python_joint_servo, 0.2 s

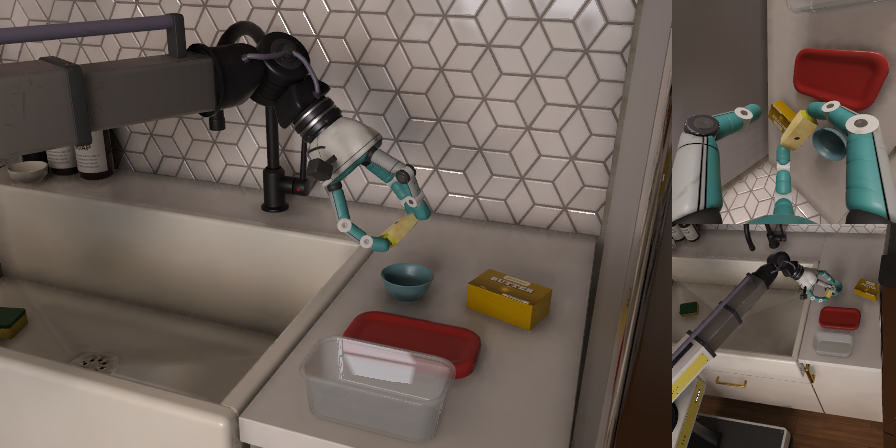R joints -62 129 132 -41 -70 -84, 554 620 159, 70 1 -72, -64 45 -62, 61, tips 0 -37 146, 35 18 147, -34 18 146. Torso joints 766. Camera 773 -163 495, -34 86 -39, 93 37 0
arm.servo_j([-1.078, 0.129, 0.132, -0.707, -1.224, -1.475])
arm.gripper.move(0.061)
arm.move_thumb(0.000, -0.037, 0.146)
arm.move_index(0.035, 0.018, 0.147)
arm.move_middle(-0.034, 0.018, 0.146)
torso.move(0.766)

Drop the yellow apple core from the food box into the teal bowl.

arm.servo_j([-1.103, 0.138, 0.141, -0.733, -1.212, -1.612])
arm.gripper.move(0.046)
arm.move_index(0.032, 0.018, 0.146)
arm.move_middle(-0.031, 0.018, 0.146)
torso.move(0.764)
